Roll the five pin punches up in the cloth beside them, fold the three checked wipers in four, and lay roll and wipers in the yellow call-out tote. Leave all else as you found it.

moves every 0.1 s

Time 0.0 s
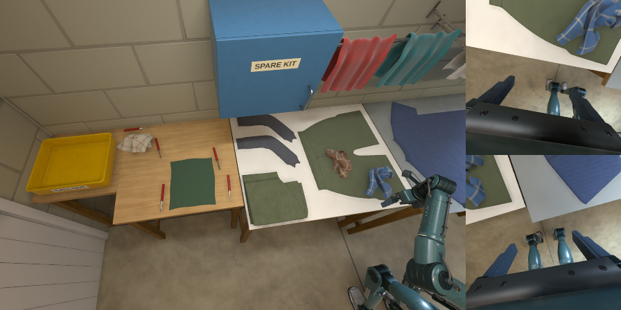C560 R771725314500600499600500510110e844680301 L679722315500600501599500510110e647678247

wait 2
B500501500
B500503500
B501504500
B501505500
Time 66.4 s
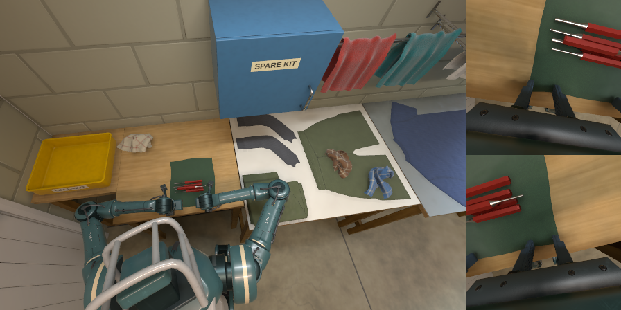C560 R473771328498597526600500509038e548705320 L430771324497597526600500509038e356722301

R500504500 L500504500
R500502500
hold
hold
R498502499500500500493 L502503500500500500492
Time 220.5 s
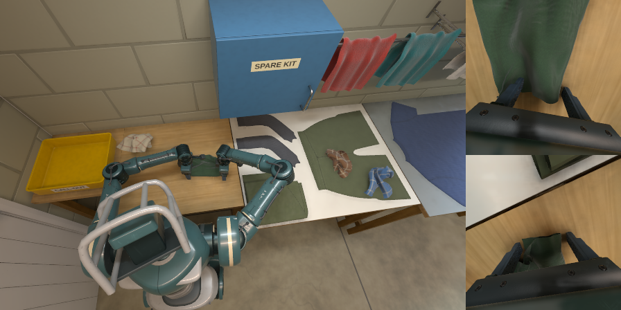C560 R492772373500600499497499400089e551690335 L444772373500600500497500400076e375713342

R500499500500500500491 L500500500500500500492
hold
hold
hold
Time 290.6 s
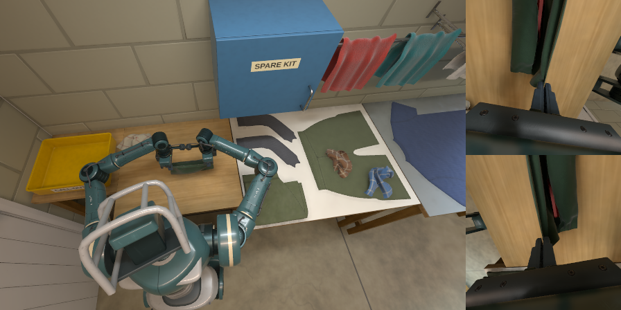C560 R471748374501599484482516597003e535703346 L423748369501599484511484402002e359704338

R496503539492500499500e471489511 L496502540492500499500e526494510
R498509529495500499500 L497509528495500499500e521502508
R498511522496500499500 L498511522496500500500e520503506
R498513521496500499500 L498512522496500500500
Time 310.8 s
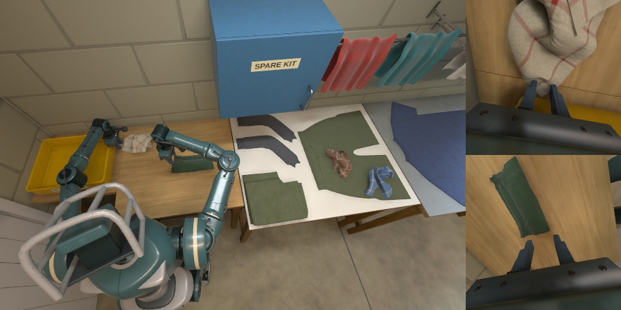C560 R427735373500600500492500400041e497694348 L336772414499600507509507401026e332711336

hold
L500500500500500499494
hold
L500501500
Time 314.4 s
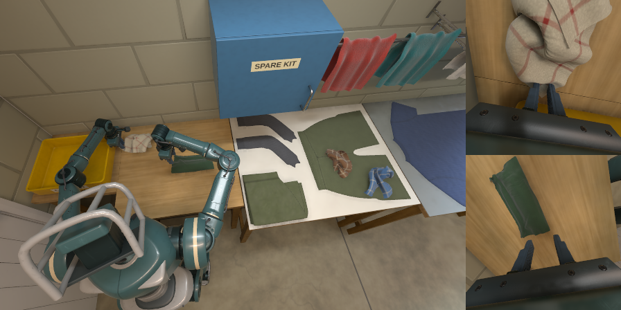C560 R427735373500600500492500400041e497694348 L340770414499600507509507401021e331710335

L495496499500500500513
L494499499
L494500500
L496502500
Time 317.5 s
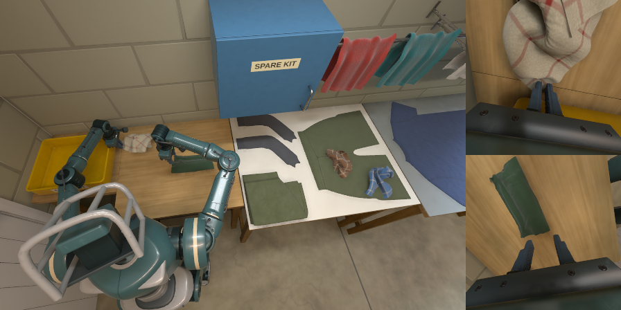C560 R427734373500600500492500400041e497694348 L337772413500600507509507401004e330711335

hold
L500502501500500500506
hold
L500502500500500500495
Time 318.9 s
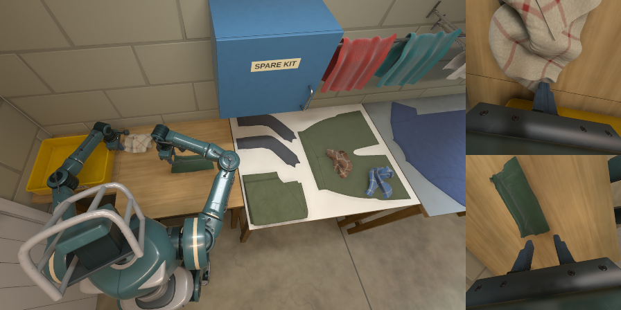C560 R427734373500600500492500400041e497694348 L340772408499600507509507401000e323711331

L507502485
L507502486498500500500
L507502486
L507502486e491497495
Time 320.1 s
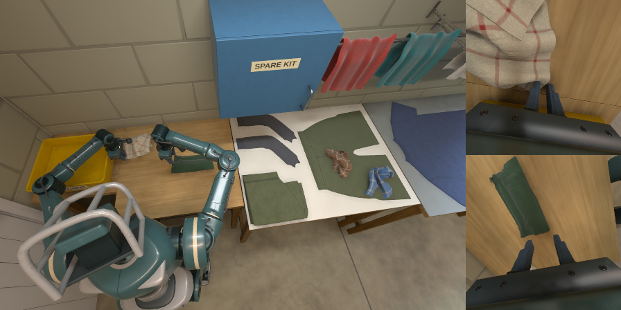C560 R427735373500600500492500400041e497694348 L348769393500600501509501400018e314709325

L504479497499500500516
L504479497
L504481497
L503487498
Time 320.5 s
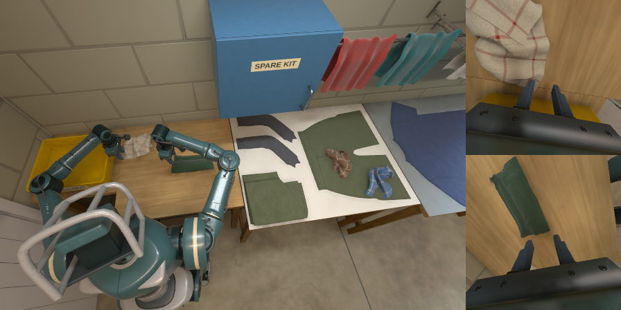C560 R427734373500600500492500400041e497694348 L350760392500600500509500400034e313706325

hold
hold
hold
L494507505500505500497
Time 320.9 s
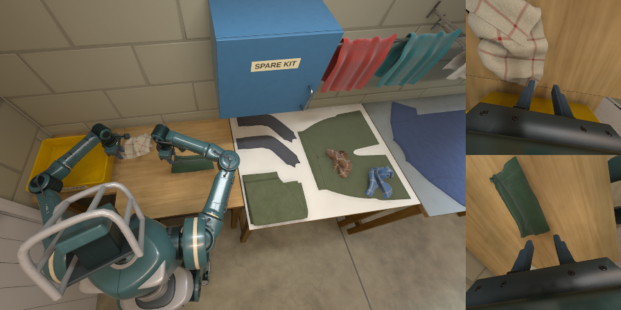C560 R427734373500600500492500400041e497694348 L350759391500600500510500400034e313705325

L488512511500511500495
L485515514500513500500
L487515513500512500500
L491517509500507500500
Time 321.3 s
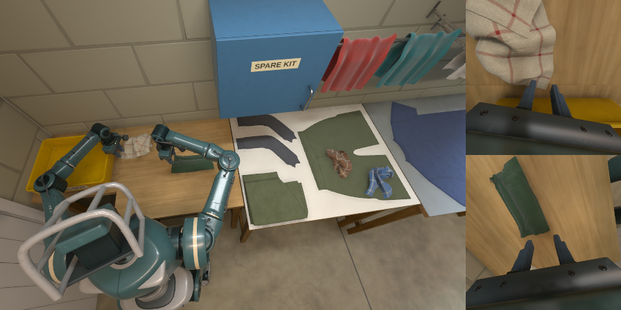C560 R427734373500600500492500400041e497694348 L344766397500600499491499400029e316708327

L495519506
L498515503
L500509501
L500506500e499498499
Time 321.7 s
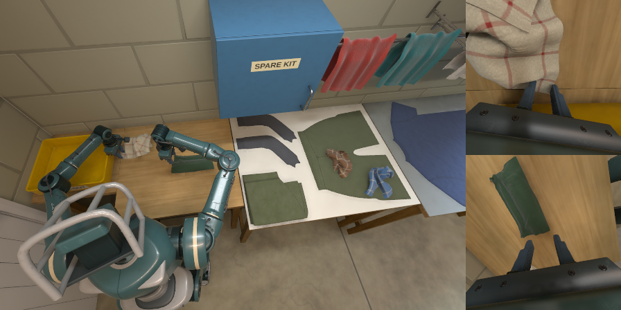C560 R427735373500600500492500400041e497694348 L343771398500600500490500400029e317711328

L500506500e500500500
L500503500e500501500
hold
hold
hold
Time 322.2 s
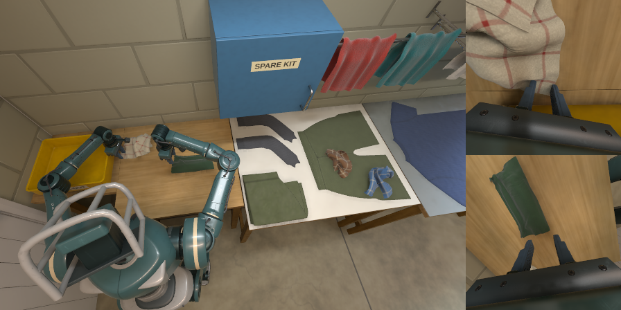C560 R427734373500600500492500400041e497694348 L343772398500600500491500400029e317710328

L500501499500500500495
hold
hold
hold
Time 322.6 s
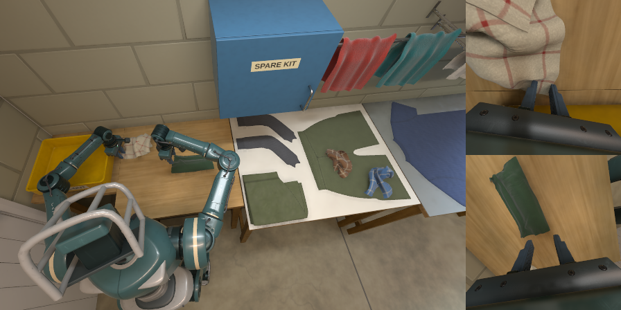C560 R427734373500600500492500400041e497694348 L343772398500600500491500400025e317710327

L500501500500500500496
hold
hold
hold
L500501500499500500495
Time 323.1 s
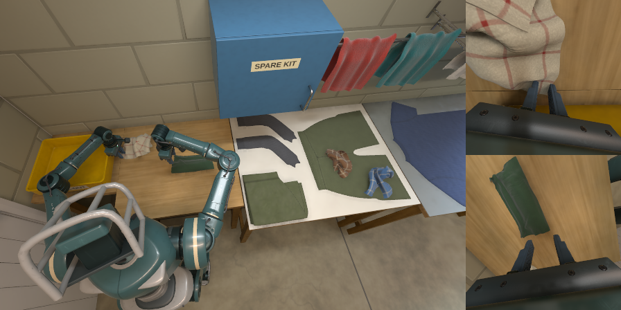C560 R427734373500600500492500400041e497694348 L343772398500600500490500400021e317710327

hold
hold
hold
L500501500500500500496
hold
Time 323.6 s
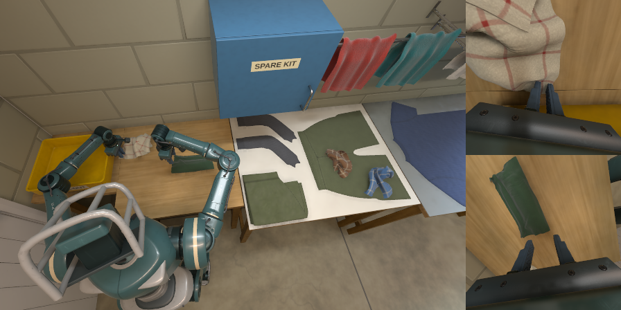C560 R427734373500600500492500400041e497694348 L343772398500600500491500400012e317710328

hold
hold
L500501500500500500497
hold
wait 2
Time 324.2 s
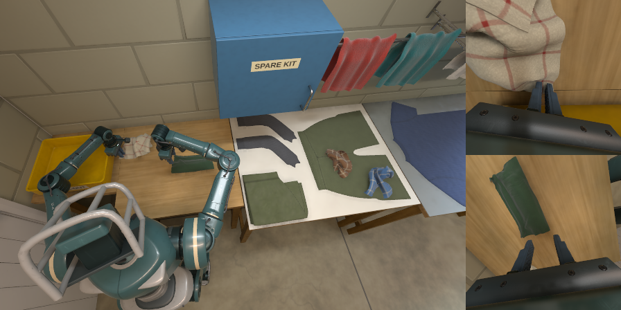C560 R427734373500600500492500400041e497694348 L343772398500600500491500400008e317710328

L500501500500500500497
hold
L500501500500500500506
hold
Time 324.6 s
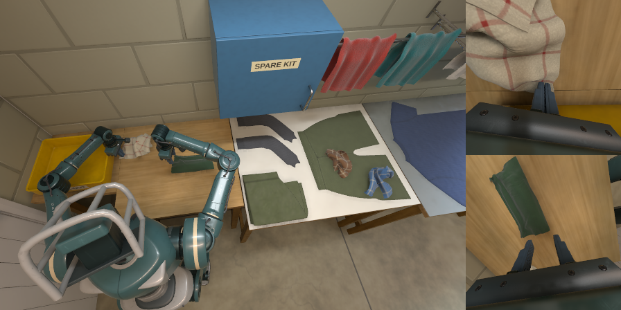C560 R427734373500600500492500400041e497694348 L343772398500600500491500400003e317710328

L500501500500500500495
hold
hold
hold
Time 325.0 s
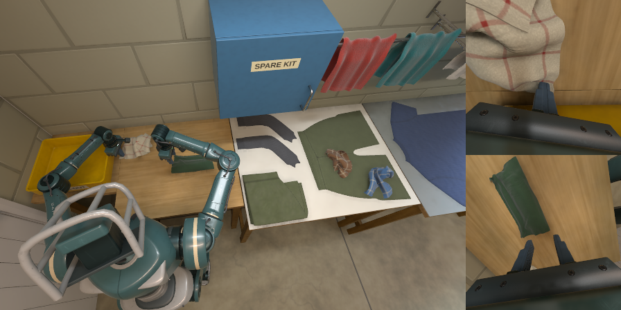C560 R427734373500600500492500400041e497694348 L343772398500600500491500400000e317710328

hold
hold
L499496500500496500516
L500492500500491500533
L500493500
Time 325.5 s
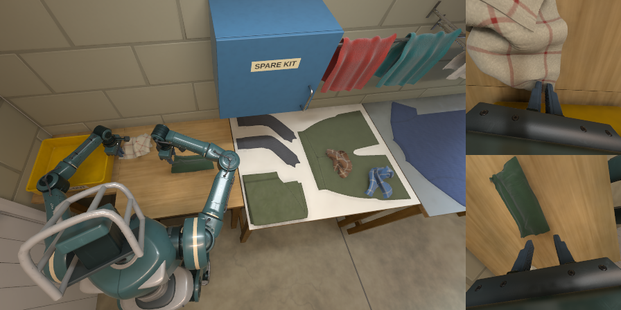C560 R427735373500600500492500400041e497694348 L343770398500600500498500400014e317710327

L501497500500498500540
L501498500500499500532
hold
L500502500
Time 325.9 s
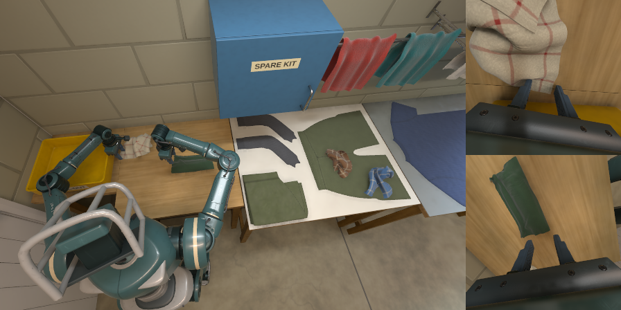C560 R427734373500600500492500400041e497694348 L343770398500600500499500400050e317709327

L500506501
L500508501
L500507500
hold
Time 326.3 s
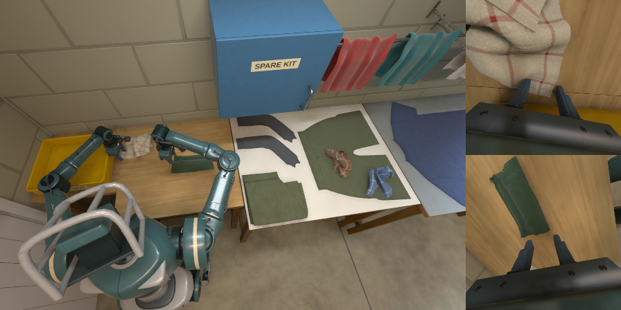C560 R427734373500600500492500400041e497694348 L343772398500600500499500400050e317711328

L500502500500501500496
hold
L500502501499500500495
hold
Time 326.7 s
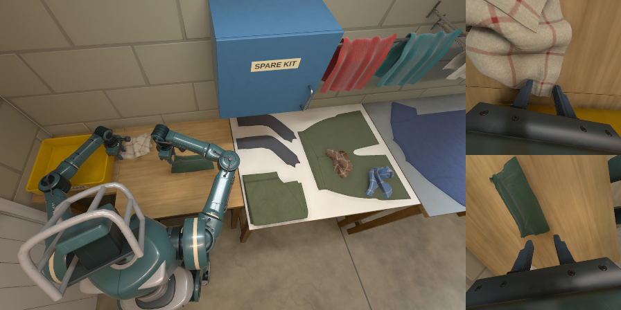C560 R427734373500600500492500400041e497694348 L343772399499600500499500400041e317711328

L500502501500500499496
L500502502
L500502502499500500495
L500502502
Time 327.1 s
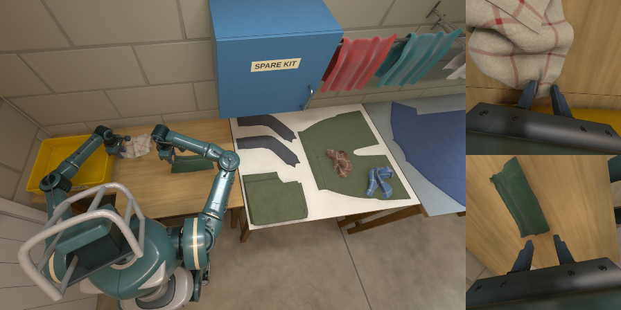C560 R427734373500600500492500400041e497694348 L344772399500600500499500400032e318711328

L500502501500500500497
L499502502
L499502502500500500495
L500502502
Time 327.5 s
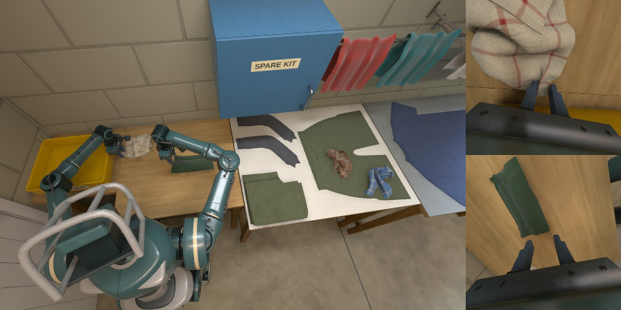C560 R427734373500600500492500400041e497694348 L343772400500600501499501400024e319711329

L500502501499500500496
L500502502
L500502502499500500496
L500502502
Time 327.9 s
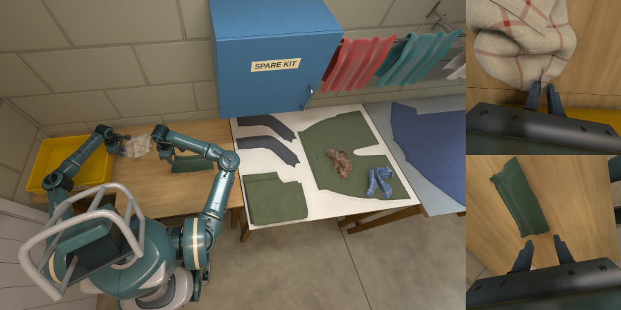C560 R427734373500600500492500400041e497694348 L343772401500600500499500400016e320711330

L500502502500500500496
L500502502
L500502502500500500497
L500502502
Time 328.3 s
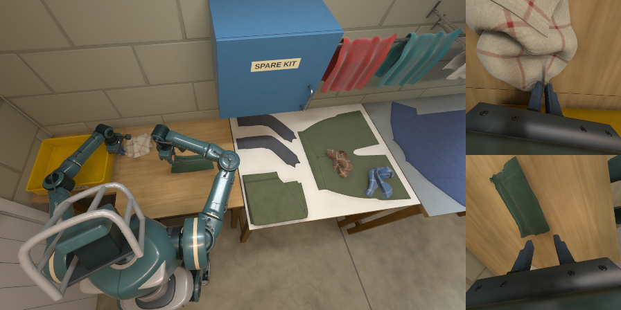C560 R427734373500600500492500400041e497694348 L343772402500600500499500400009e321711330

L500502502500500500497
L500502502
L500502501500500500504
L500502501
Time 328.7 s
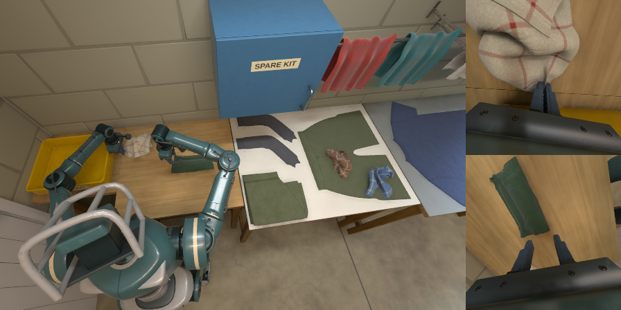C560 R427734373500600500492500400041e497694348 L343772402500600500499500400004e321711330

L500502501500500500495
hold
hold
hold
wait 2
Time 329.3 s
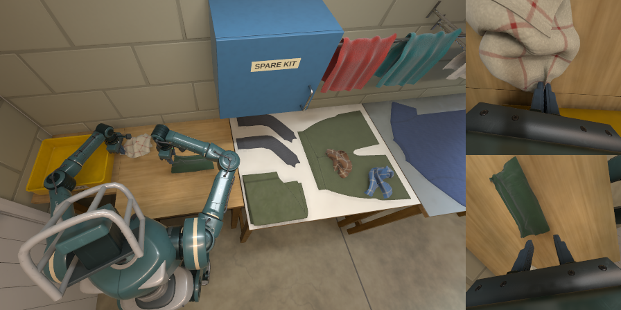C560 R427734373500600500492500400041e497694348 L343772402500600500499500400002e322711330

R498500500500500506500 L501494500
R495499500501500513500 L503485501
R494499499501500516500 L504480501
R494499499501499515500 L505479500
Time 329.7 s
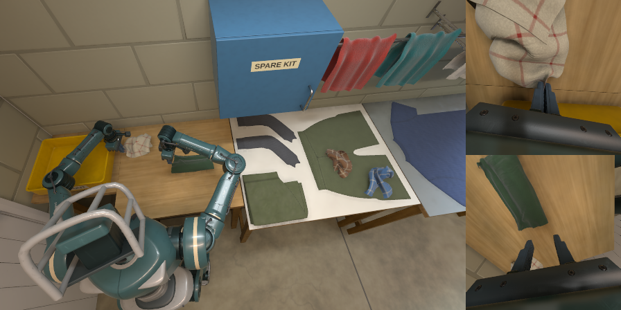C560 R425734372481598501492500400041e503697346 L345766403500600500499500400002e322709331

R494499499501499515500 L507471500502499499500
R494499499501500516500 L510462500504499498500e493480497
R495499499501500516500 L511458499505499498500
R495498499501499515500 L512458499506499499500
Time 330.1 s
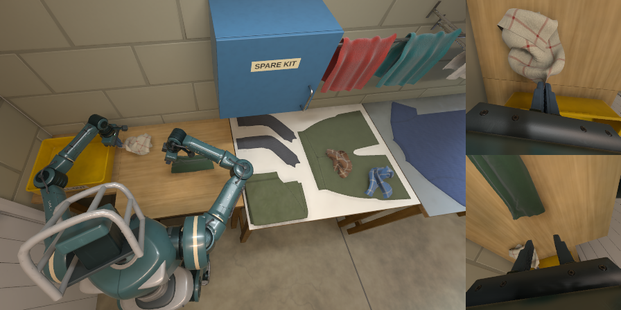C560 R423734372459591503493500400041e511703343 L349750402502600506500506400002e320701330

R494498499500499515500 L511458500506499499500
R494498499500500516500 L511457500505499498500
R495498500501500516500 L511458500505499498500
R495498500501500516500 L512458499506499498500
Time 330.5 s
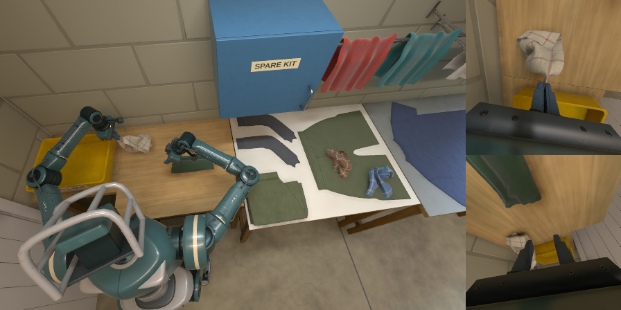C560 R420733372439579504493499400041e517710338 L354731402504599515502515401002e319694329

R495497499501500515500 L510458493507499497500e492482491
R495497499501499515500 L507458486508499496500
R495497498501499515500 L505458483509499495500
R495498499501500516500 L506458483509499494500
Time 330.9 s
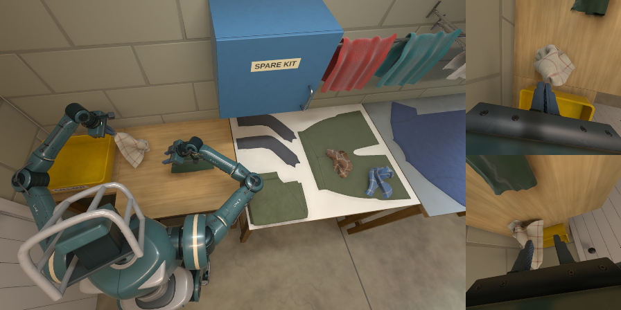C560 R418731371422563504494500400041e522717333 L357712397510596527505527404002e313687324

R495497499501500516500 L506459484509499494500
R496496499501499515500 L506458484509499495500
R496496499500499515500 L506457484508499495500e491486486
R496497499500500516500 L505459483508499494500
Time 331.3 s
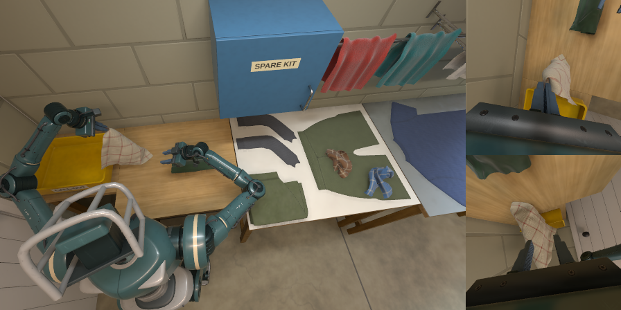C560 R416730371410543504495499400041e525724328 L360693389518590540509539408002e309682318

R497497499501500516500 L505466482507499494500
R497496499501499515500 L504472481506500494500
R497496499501499515500 L504473480506500494500
R496496499501500516500 L504474480506499494500
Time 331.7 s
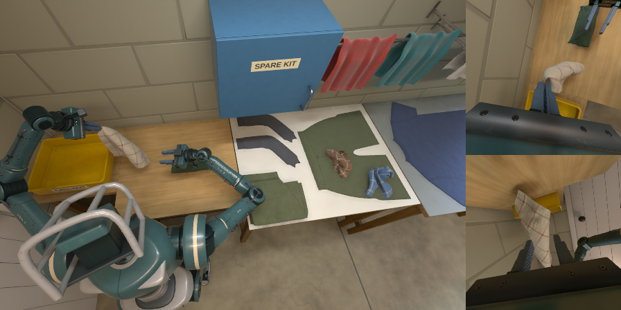C560 R415728371403524504495500400041e526733323 L362682382525584547513546412002e305680313

R497496499501500516500 L504474480505499494500
R498496499501500514500 L504476481505500495500
R499498500500500509500 L502486488503500497500
L501495496
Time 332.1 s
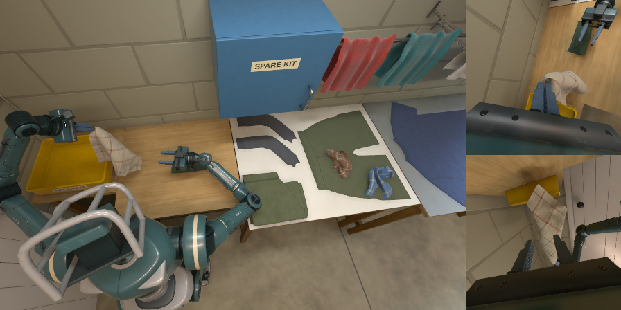C560 R414727370400504505495500400041e523743319 L363672374530579553518550415002e302678309

hold
hold
hold
hold
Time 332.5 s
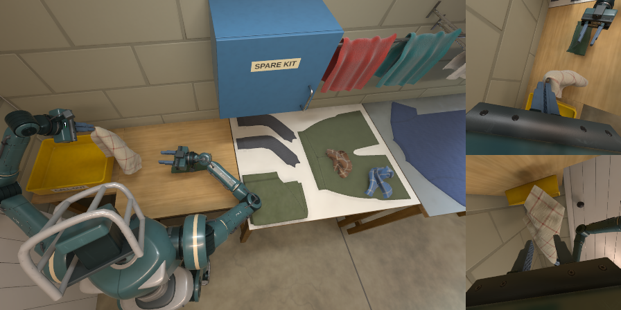C560 R414727370400503505495500400041e523743319 L363672374530579553518550415002e302678309

R500500499
hold
hold
hold
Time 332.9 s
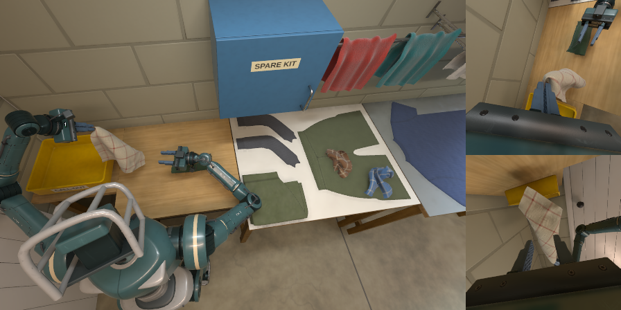C560 R414727370400503505495500400041e523743319 L363672374530579553518550415002e302678309

hold
hold
hold
hold
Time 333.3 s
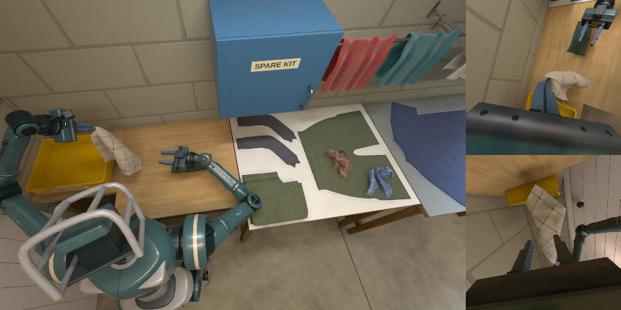C560 R414727370400503505495500400041e523743319 L363672374530579553518550415002e302678309

hold
hold
hold
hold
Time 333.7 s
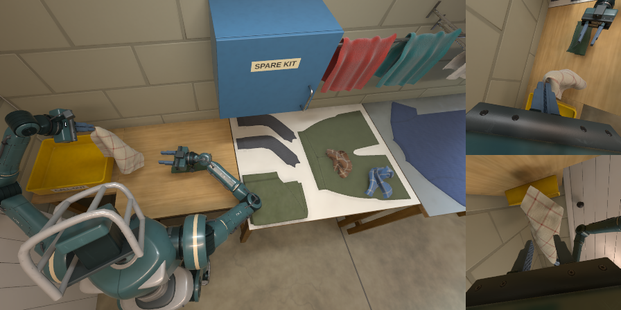C560 R414727370400503505495500400041e523743319 L363672374530579553518550415002e302678309

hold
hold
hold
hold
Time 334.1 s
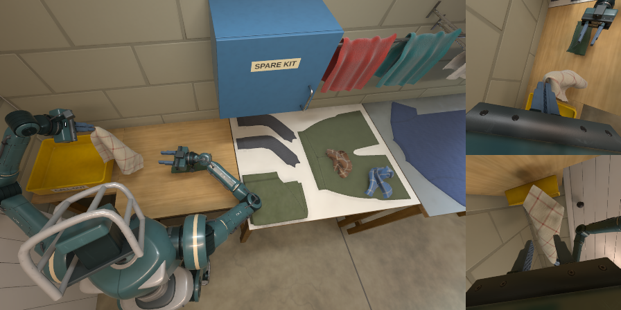C560 R414727370400503505495500400041e523743319 L363672374530579553518550415002e302678309

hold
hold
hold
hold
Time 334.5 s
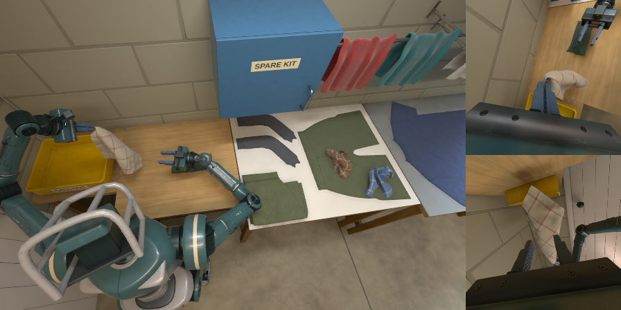C560 R414727370400503505495500400041e523743319 L363672374530579553518550415002e302678309

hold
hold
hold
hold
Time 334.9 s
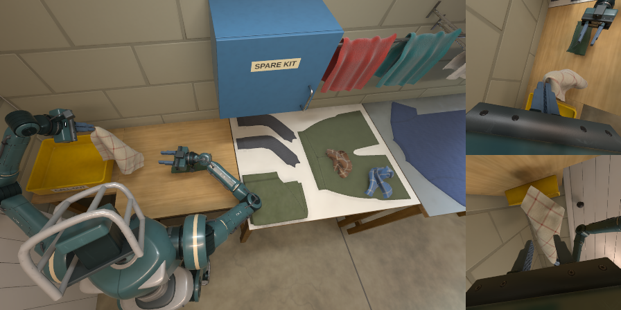C560 R414727370400503505495500400041e523743319 L363672374530579553518550415002e302678309

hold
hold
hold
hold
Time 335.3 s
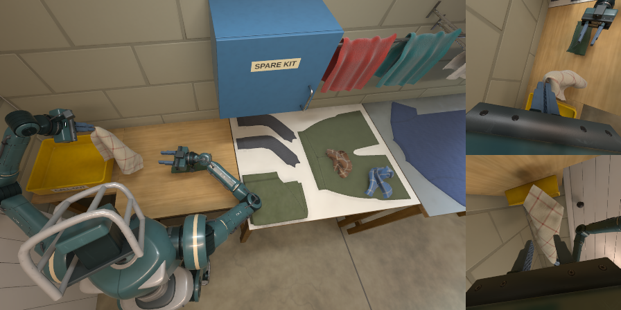C560 R414727370400503505495500400041e523743319 L363672374530579553518550415002e302678309

L500500500499494496500
L500500499497487493500
L500499499495485492500e500495497
L501499499495486492500
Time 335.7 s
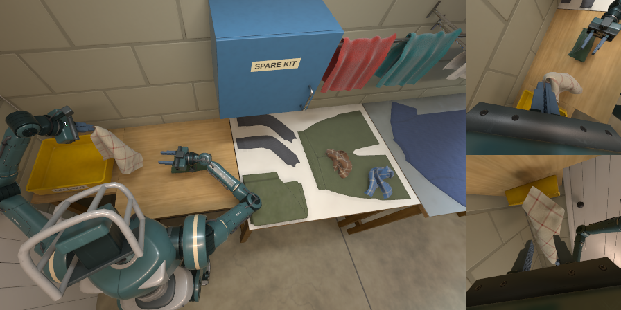C560 R414727370400503505495500400041e523743319 L363672374529579554537542417002e302677308

L501499499495486492500
R499500500 L500500499495486492500
L500500499495486492500
L501500499495486493500
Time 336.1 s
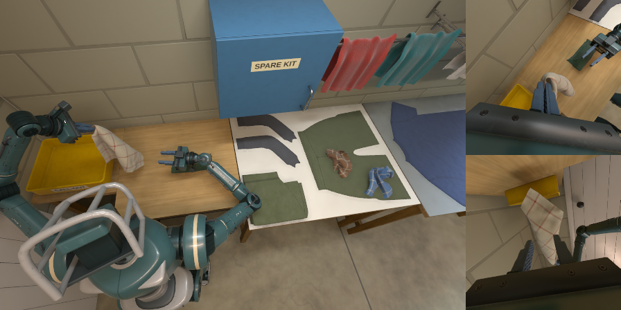C560 R413727370400504505495500400041e523743319 L363672374527580553558530425002e303676308

L501499499495486493500
L500499499495486492500
L500500499495486492500
L500500499495486492500
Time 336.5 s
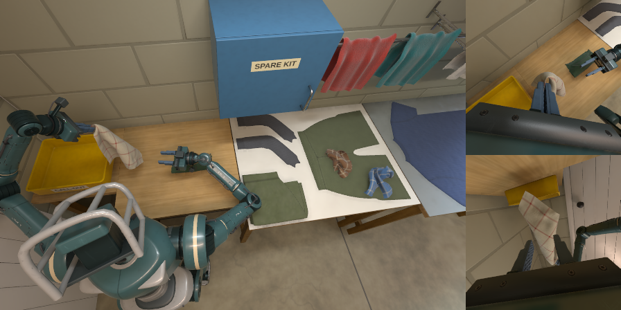C560 R413727370400504505495500400041e523743319 L363672373525582552576517437002e304675309

L501500499495485492500
L501500498495486492500
L501500498495486492500
L500499499495486493500e501495498
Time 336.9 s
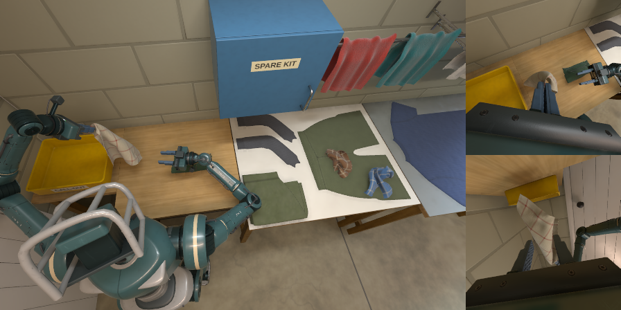C560 R413727370400503505495500400041e523743319 L364671372524583551589503454002e304674309

L500499499495485493500
L501499499496484492500
L501500499496484492500
L500500499496484492500
